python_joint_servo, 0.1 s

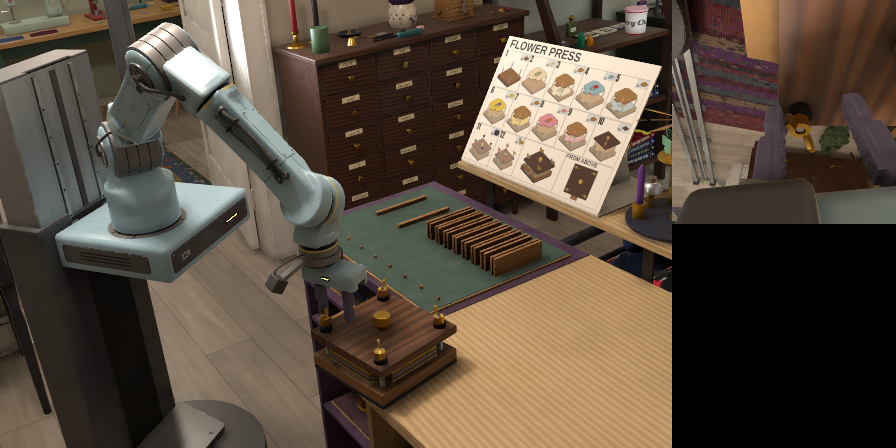R joints 37 51 24 91 -41 51 -93, 588 -211 107, 1 0 -100, 98 -19 1, 42. Torso joints 570. Base. Camera 1143 -1207 788, -42 80 -42, 90 42 -10
arm.servo_j([0.648, 0.891, 0.424, 1.592, -0.711, 0.883, -1.622])
arm.gripper.move(0.042)
torso.move(0.570)
base.move(0.000, 0.000, 0.000)

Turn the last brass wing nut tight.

arm.servo_j([0.622, 0.923, 0.423, 1.517, -0.715, 0.930, -1.642])
